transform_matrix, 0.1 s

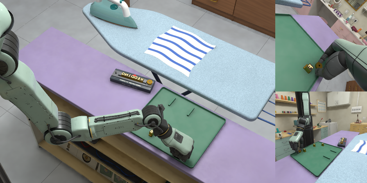R 596 -232 24, 0 0 -100, 67 -75 0, 10, tips 19 34 149, 21 73 151, 8 53 82, -13 48 73. Camera 43 -875 1408, 31 57 -76, 87 -49 -1
matrix: 0.745 0.667 0.000 0.596 0.667 -0.745 -0.003 -0.232 -0.002 0.002 -1.000 0.024; gripper: 0.010; thumb: 0.019 0.034 0.149; index: 0.021 0.073 0.151; middle: 0.008 0.053 0.082; ring: -0.013 0.048 0.073

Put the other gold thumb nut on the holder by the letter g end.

matrix: 0.745 0.667 -0.002 0.596 0.667 -0.745 -0.002 -0.231 -0.003 0.000 -1.000 0.030; gripper: 0.000; thumb: 0.020 0.052 0.144; index: 0.024 0.056 0.145; middle: 0.008 0.053 0.079; ring: -0.013 0.049 0.070
